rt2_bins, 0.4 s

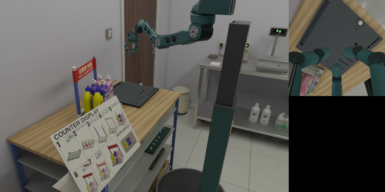R 669 -274 326, 11 2 -99, -98 -17 -11, 29, tips 0 -23 153, 20 11 152, -20 11 152. Base. Camera -186 1234 718, 40 -82 -41, -90 -44 2

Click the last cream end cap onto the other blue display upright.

0 128 128 105 128 128 128 203 128 128 128 128 128 128 128 128 128 128 128 128
